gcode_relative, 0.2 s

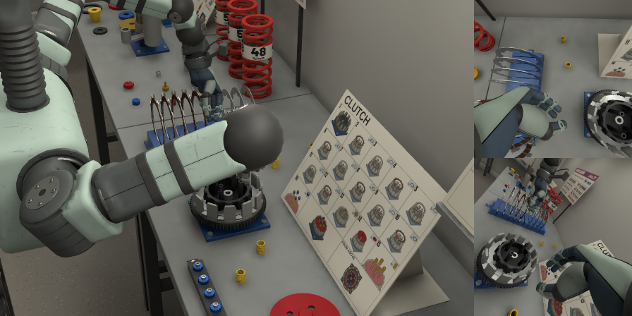R 453 51 193, -2 19 -98, 63 77 13, 30, tips 13 18 104, 20 60 105, 5 61 105, -8 34 56. L 455 336 165, -28 -69 -67, -56 -45 70, 13, tips 13 -26 104, 20 -52 105, 5 -52 105, -9 -34 55. Base. Camera 52 -1069 1054, 26 78 -57, 95 -32 -1

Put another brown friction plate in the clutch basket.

T2 G91 G1 X0.1 Y14.7 Z6.2 A4.1 B-4.1 C-5.5 S13.4
